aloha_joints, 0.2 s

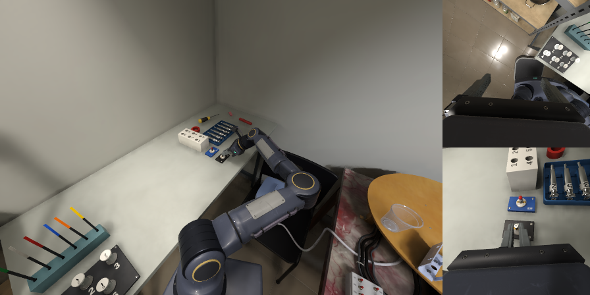R joints -30 -69 -78 81 -38 63 -59, 73 -704 898, 70 -13 -70, -27 -96 -9, 10. L joints -17 7 4 64 -21 115 13, 373 240 1246, 0 0 -100, 0 -100 0, 110. Torso joints 466. Base. Head -80 41. Camera -16 -84 1487, 13 -74 -66, -99 -17 0
[-0.301, 0.120, 0.069, 1.114, -0.370, 2.013, 0.228, 1.00, -0.522, -1.205, -1.364, 1.412, -0.664, 1.092, -1.034, 0.09, 0.466, 0.000, 0.000, 0.000, -1.399, 0.721]

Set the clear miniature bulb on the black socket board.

[-0.301, 0.120, 0.069, 1.114, -0.370, 2.013, 0.228, 1.00, -0.525, -1.208, -1.367, 1.415, -0.667, 1.085, -1.033, 0.07, 0.466, 0.000, 0.000, 0.000, -1.398, 0.720]
